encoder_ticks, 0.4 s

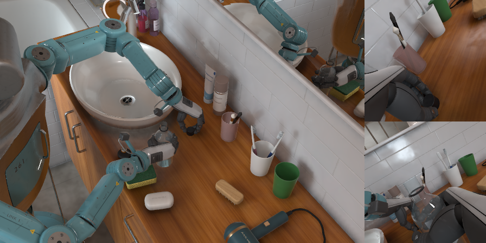R joints 73 5 -81 88 15 -25 123, 514 237 88, -17 94 -31, 98 18 0, 16, tips 15 26 123, 21 60 123, 4 54 124. L joints 81 68 -76 111 46 -67 65, 566 356 17, 0 -1 -100, -97 -26 0, 17, tips 17 -30 124, 22 -66 126, 4 -59 124. Torso joints 183. Camera 820 -740 1190, -18 68 -71, 96 27 2
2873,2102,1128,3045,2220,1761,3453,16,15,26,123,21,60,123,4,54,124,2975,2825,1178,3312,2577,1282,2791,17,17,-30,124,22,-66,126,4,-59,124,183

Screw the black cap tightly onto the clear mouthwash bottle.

2872,2102,1127,3042,2219,1763,3453,0,18,53,114,20,44,117,5,44,118,3049,2822,1190,3345,2634,1198,2789,2,20,-53,116,20,-45,118,4,-56,123,184
